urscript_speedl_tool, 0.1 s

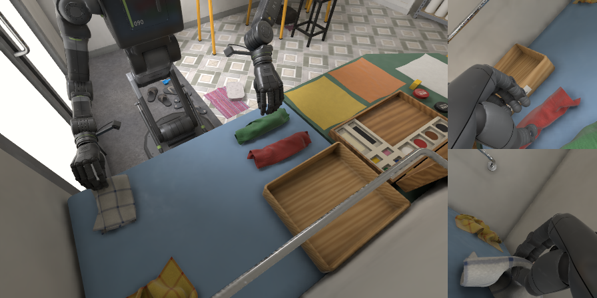R -380 592 289, 33 64 -70, 28 -77 -57, 0, tips 15 39 123, 21 54 125, 4 54 125, -13 49 122, -27 51 109. L 117 511 520, 6 96 -27, -19 27 94, 24, tips 15 -27 124, 21 -67 125, 4 -66 125, -12 -67 122, -27 -69 109. Base. Camera 663, -2 82 57, 100 2 0

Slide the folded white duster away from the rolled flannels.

speedl(in_tool([-0.008, -0.062, -0.024, 0.00, 0.00, 0.00]), a=5) # right
rq_move(255) # right
set_thumb([0.000, 0.000, 0.000]) # right
set_index([0.000, 0.000, 0.000]) # right
set_middle([0.000, 0.000, 0.000]) # right
set_ring([0.000, 0.000, 0.000]) # right
set_little([0.000, 0.000, 0.000]) # right
speedl(in_tool([0.000, 0.000, 0.000, 0.00, 0.00, 0.00]), a=5) # left
rq_move(190) # left
set_thumb([0.000, 0.000, 0.000]) # left
set_index([0.000, 0.000, 0.000]) # left
set_middle([0.000, 0.000, 0.000]) # left
set_ring([0.000, 0.000, 0.000]) # left
set_little([0.000, 0.000, 0.000]) # left
set_base([0.000, 0.000, 0.00])
